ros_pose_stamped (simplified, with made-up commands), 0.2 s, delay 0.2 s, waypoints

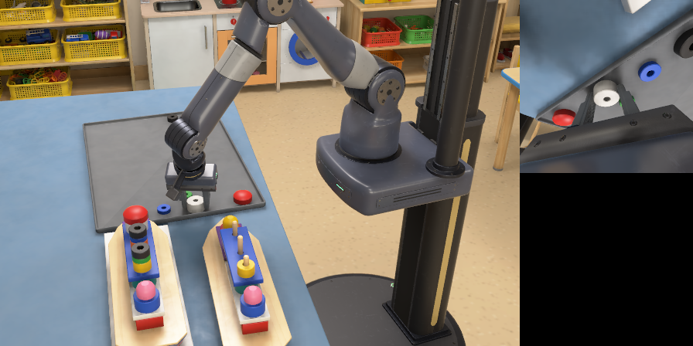R 499 -22 24, -13 -32 -94, 92 -40 0, 41. Base. Camera 794 1232 865, -29 -81 -51, -94 34 0
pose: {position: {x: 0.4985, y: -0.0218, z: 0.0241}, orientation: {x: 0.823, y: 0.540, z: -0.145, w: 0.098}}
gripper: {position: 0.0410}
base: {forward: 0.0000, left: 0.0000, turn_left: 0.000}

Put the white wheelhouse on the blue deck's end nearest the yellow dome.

pose: {position: {x: 0.4984, y: -0.0197, z: 0.0372}, orientation: {x: 0.823, y: 0.541, z: -0.146, w: 0.097}}
gripper: {position: 0.0304}
base: {forward: 0.0002, left: -0.0009, turn_left: 0.000}
